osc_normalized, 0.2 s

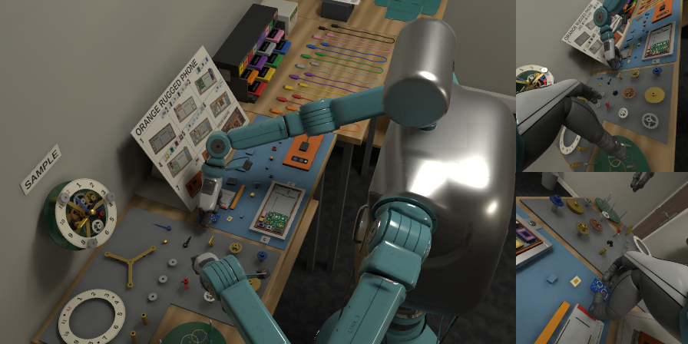R 558 20 1, 0 0 -100, 3 100 0, 15, tips 17 26 106, 17 68 107, 6 44 74. L 422 302 150, 0 0 -100, -77 64 0, 96, tips 15 12 123, 21 -106 124, 4 -106 125. Base. Camera 88 891 1253, 24 -64 -73, -94 -34 -1

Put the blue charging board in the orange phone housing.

[0.001, 0.000, -0.002, 0.002, 0.004, 0.002, 0.68, 0.000, 0.000, 0.000, 0.000, 0.000, 0.000, 0.000, 0.000, 0.000, 0.000, 0.000, 0.000, 0.000, 0.000, 0.000, -1.00, 0.000, 0.000, 0.000, 0.000, 0.000, 0.000, 0.000, 0.000, 0.000, 0.000, 0.000, 0.000]
